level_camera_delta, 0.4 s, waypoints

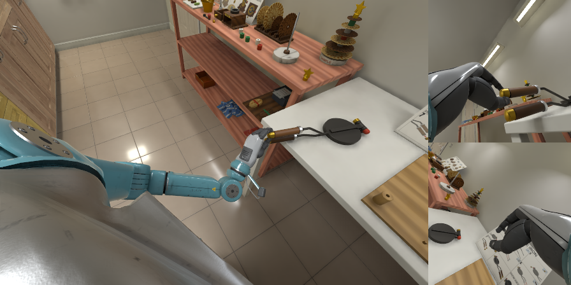R 524 231 205, 21 87 45, 37 -50 79, 12, tips 15 28 124, 15 67 126, 6 44 74. L 183 454 381, 69 20 70, 7 94 -34, 9, tips 16 -29 124, 16 -61 125, 7 -45 63. Base. Head 38 52. Camera 521, 0 79 61, 100 0 0

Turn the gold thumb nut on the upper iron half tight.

R500500500500500500501t500500501i501500500m500500500 L500500503463499493503t501503500i500497500m500501500 B500500500 E500500
